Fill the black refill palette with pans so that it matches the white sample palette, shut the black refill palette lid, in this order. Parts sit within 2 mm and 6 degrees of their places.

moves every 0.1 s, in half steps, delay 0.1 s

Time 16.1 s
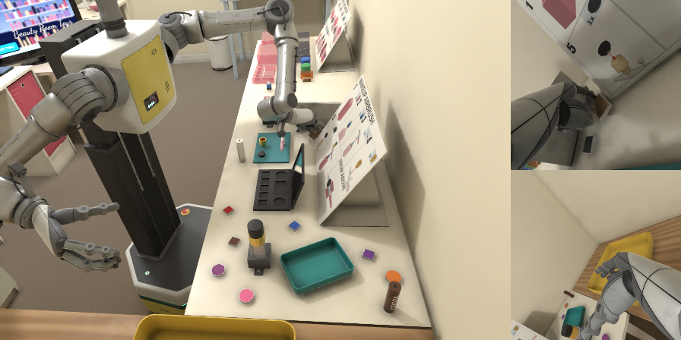C539 R413623365591530528524517404104t509490633i525612635m507613635r489613631e292638417 L528693535514592537403521485000t527414601i531381631m506457570r489459563e509593575

L488498500499500503500
hold
hold
hold
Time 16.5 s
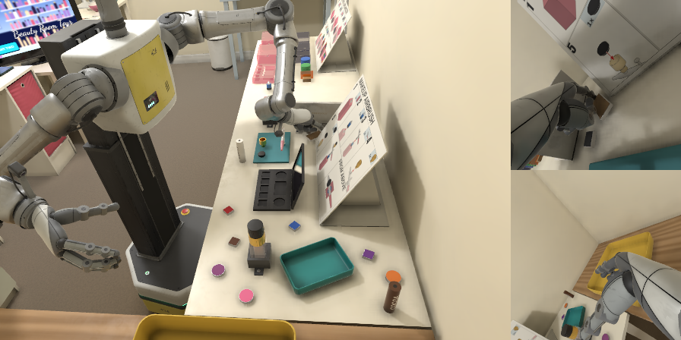C539 R413623365591530528524517404104t509490633i525612635m507613635r489613631e293638417 L527693534513592536403519485000t527414601i531381631m506457570r489459563e509593575

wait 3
L493496500498502501500
L485496495
L481496490499502503500
L478496490499500505500
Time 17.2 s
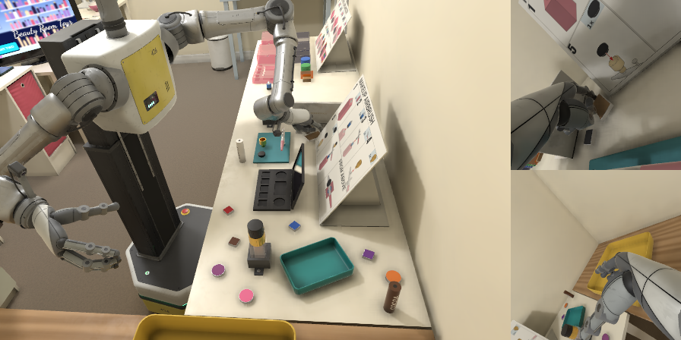C539 R413623365591530528524517404104t509490633i525612635m507613635r489613631e292638417 L525692533513593536403519486000t527414601i531381631m506457570r489459563e509593575

L478496490
L476496491499500503500
L478498490
L483496491498500501500
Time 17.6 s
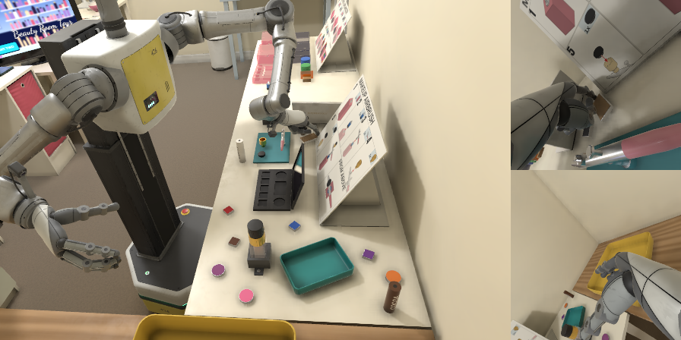C539 R413623365591530528524517404104t509490633i525612635m507613635r489613631e292638417 L520692531510593535402516486000t527414601i531381631m506457570r489459563e509593573

L492490498
L499480503
L503462505
L503446505
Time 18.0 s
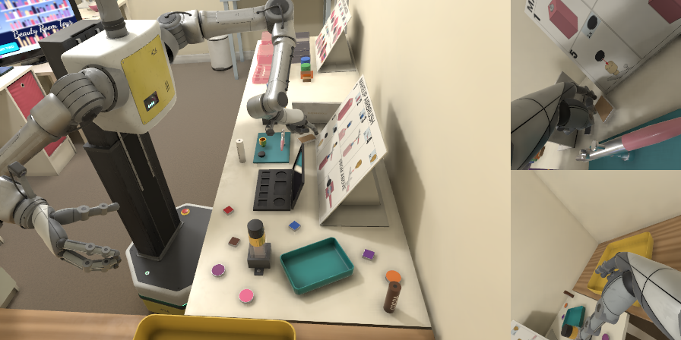C539 R413623365591530528524517404104t509490633i525612635m507613635r489613631e292638417 L519689530510593534402516486000t527414601i531381631m506457570r489459563e509592573

L506430503497502502500
L508420502492502502500
L514420504480504502500
L517428506470506504500
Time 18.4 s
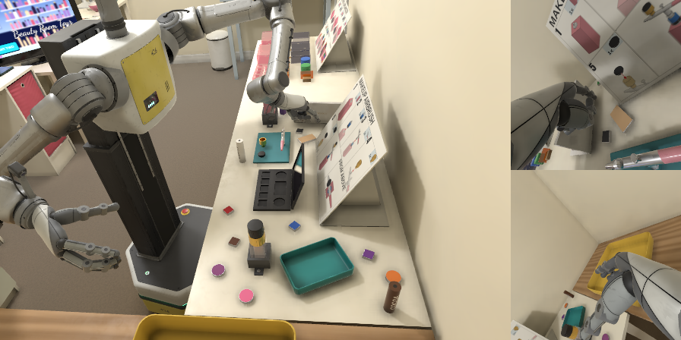C539 R413623365591529528524517404104t509490633i525612635m507613635r489613631e293638417 L520674530510595530402514487000t527414601i531381631m506457570r489459563e507581579

L520432507464508502500
L521434509463508503500
L521434509463510503500
L522436506464508502500
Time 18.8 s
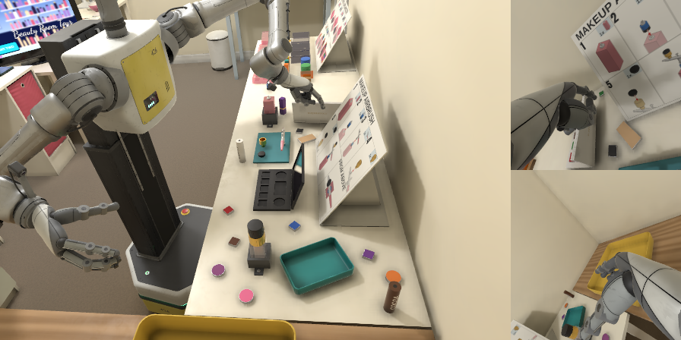C539 R413622365591529528524517404104t509490633i525612635m507613635r489613631e293638417 L525660530509600505401509490000t527414601i531381631m506457570r489459563e502571598

L516450504471506503500
L512466505479504503500
L506482503
L502494503496502500500
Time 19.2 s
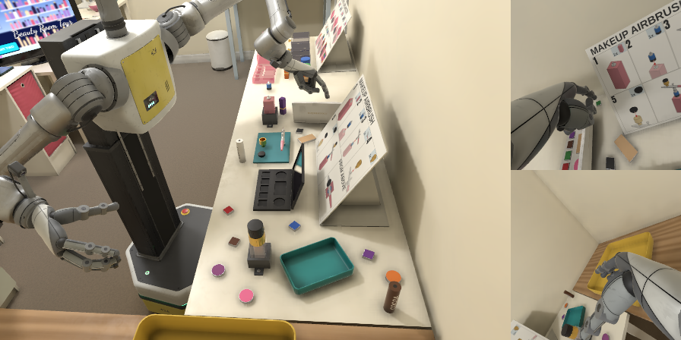C539 R413622365591530528524517404104t509490633i525612635m507613635r489613631e293638417 L528651530507599486400506492000t527414601i531381631m506457570r489459563e494567614

hold
hold
hold
Lt498508509i498501501
Lt492532527i493503502m500499502r500500501
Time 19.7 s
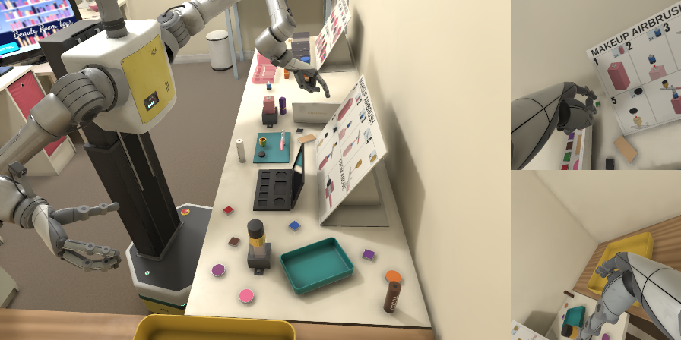C539 R413623365591530528524517404104t509490633i525612635m507613635r489613631e293638417 L528651530507599485400506493000t527414601i531381631m506457570r489459563e493567615

Lt487561535i491505503m501498505r500499504
Lt485576526i491505503m501496508r500498506
Lt488567508i492504502m501498507r500498506
Lt493542497m500498506r500498504
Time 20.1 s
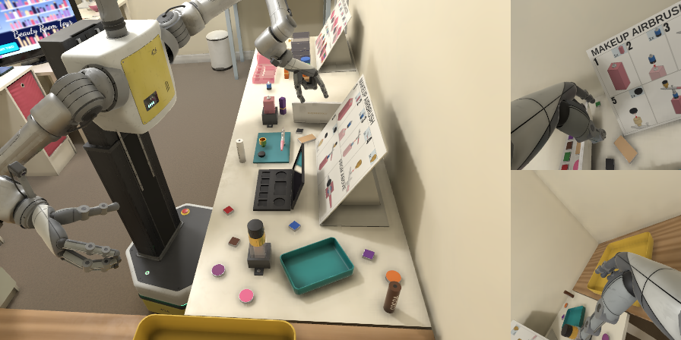C539 R413623365591530528524517404104t509490633i525612635m507613635r489613631e293638417 L528651530507599485400506493044t513480638i521386634m507454576r489458568e493567615

Lt497520496
Li499500500
L501498502t500499500i499502501
L510498501t501494501i499505501
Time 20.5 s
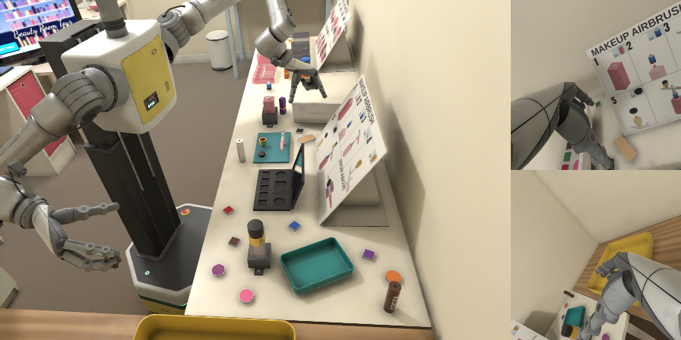C539 R413623365591530528524517404104t509490633i525612635m507613635r489613631e293638417 L528651530507599485400506493072t509509633i517389635m507453580r489457571e493567615

L523496503t502491501i500509501
L534496503t502490500i500510500
L539496503t502491500i500510500
L543498503t502492499i500510497
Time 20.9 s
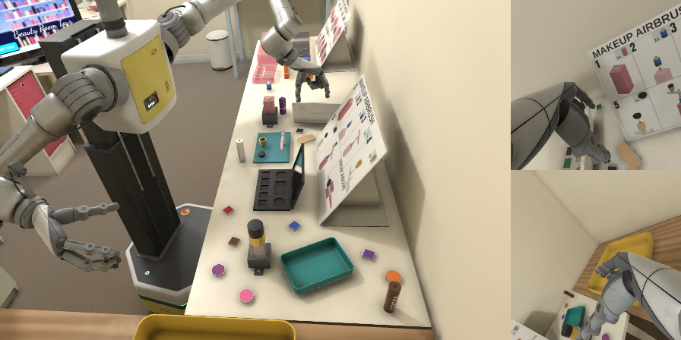C539 R413623365591530528524517404104t509490633i525612635m507613635r489613631e293638417 L534650530506599485400505493056t511498634i516400636m507453580r489457571e494568615

L548498502t502491495i500510493
L555500503t502490492i500510490
L567502503t503490489i500509490
L586506501497500499500t502490492i500510494
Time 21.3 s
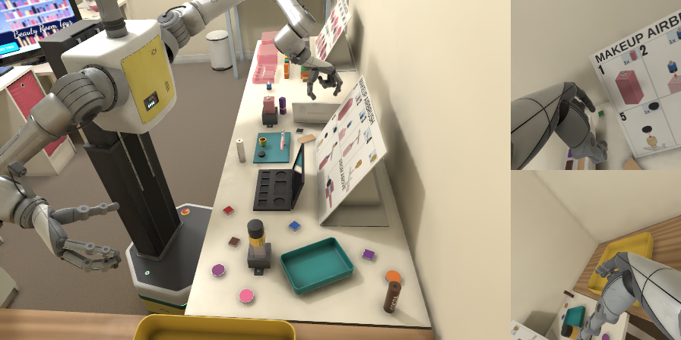C539 R413623365591530528524517404104t509490633i525612635m507613635r489613631e293638417 L545650530506599486400505493037t513486628i516414627m507453580r489457571e495569614

L599510500495500499500t502490496i500505498
L604522500486504499500t501492499i500504500
L599536500477506500500t500499502i500501500
L582560506470506501500t499500503i501508498m500500498r500500499e512562497
